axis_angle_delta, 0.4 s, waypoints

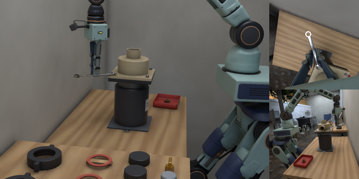R 607 34 247, 0 0 -100, 42 -91 0, 13. Camera 507 1360 571, -4 -96 -28, -100 3 4

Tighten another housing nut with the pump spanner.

position: 0.8 -2.4 0.0; rotation: -0.01 -0.02 -1.00 17.8; gripper: 0.0
